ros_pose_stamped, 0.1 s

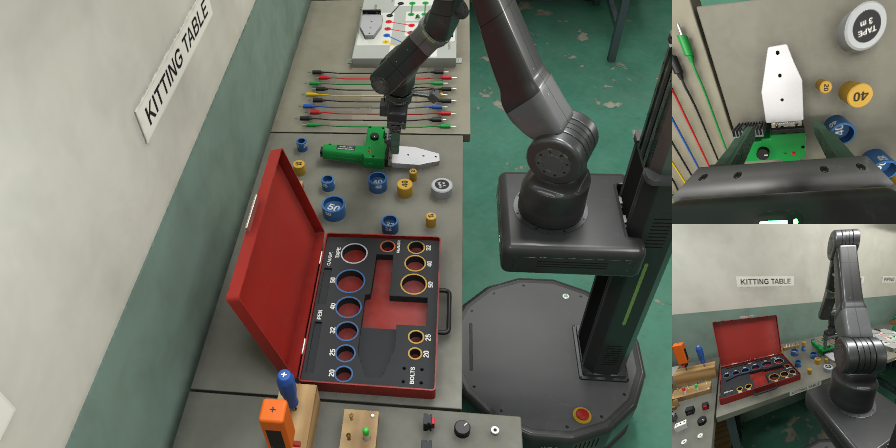R 427 -237 82, 7 -1 -100, 0 100 -1, 85. Base. Camera 313 1118 1191, 15 -68 -72, -99 -12 -9
pose: {position: {x: 0.4270, y: -0.2374, z: 0.0824}, orientation: {x: 0.002, y: 0.999, z: -0.006, w: 0.036}}
gripper: {position: 0.0850}
base: {forward: 0.0000, left: 0.0000, turn_left: 0.000}

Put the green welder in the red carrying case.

pose: {position: {x: 0.4267, y: -0.2370, z: 0.0788}, orientation: {x: 0.002, y: 0.999, z: -0.006, w: 0.036}}
base: {forward: -0.0001, left: 0.0001, turn_left: 0.000}
